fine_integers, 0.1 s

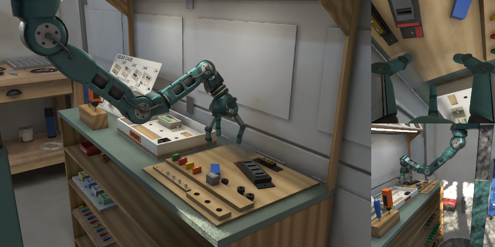R 617 -97 919, 0 0 -100, -56 83 0, 95, tips 0 -56 152, 48 28 152, -48 28 153. Base. Camera -194 -1018 1389, 55 77 -32, 81 -58 -1
61725,-9743,91891,-9241,29980,13,9527,0,-5618,15237,4848,2799,15230,-4819,2782,15251,0,0,0

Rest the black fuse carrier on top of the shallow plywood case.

61787,-14942,91386,-7272,30571,-122,9583,0,-5669,15237,4859,2761,15229,-4785,2768,15250,-1,0,5
